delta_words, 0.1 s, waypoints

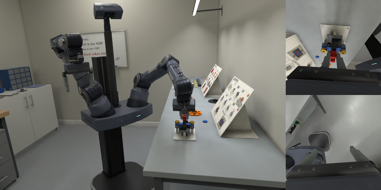R -324 182 954, 0 100 0, -79 0 -61, 110. L 203 391 1006, 12 86 49, -97 0 24, 19. Base. Camera 511, -1 25 97, 100 6 0

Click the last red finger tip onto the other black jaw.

R right 1 tipaway 0 L down 5 tipaway 0 close 19 B500500500
